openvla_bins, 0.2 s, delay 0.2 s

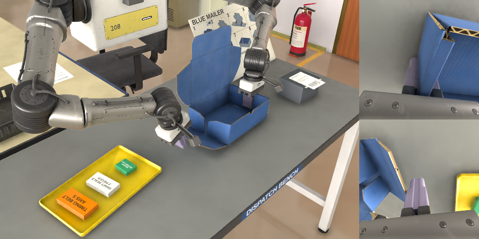R 1 68 1172, 23 62 75, -61 69 -39, 0. L 259 -61 1447, -4 86 52, -65 37 -66, 8. Base. Camera 1648, -2 -81 -58

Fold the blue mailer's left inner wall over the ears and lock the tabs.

138 115 133 127 127 129 109 127 128 128 132 130 125 0 128 128 128
